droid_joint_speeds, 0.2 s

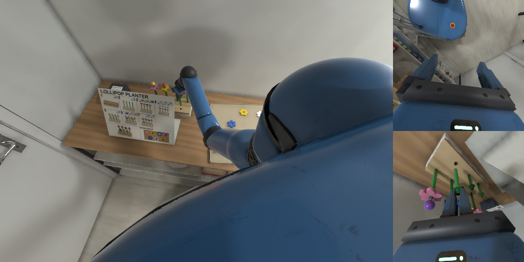R joints 14 27 83 10 -87 -23, 665 -321 180, 41 8 -91, -19 98 0, 11. L joints 0 -52 143 0 -92 0, 138 215 113, 0 0 -100, 0 100 0, 94. Torso joints 755. Base. Camera 86 -38 864, 41 -29 -87, -58 -82 0

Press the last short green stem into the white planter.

[0.00, 0.02, -0.19, 0.05, 0.15, -0.06, 1.00, 0.01, 0.01, 0.00, 0.00, -0.01, -0.01, 0.00, 0.000, 0.000, 0.000, 0.00]
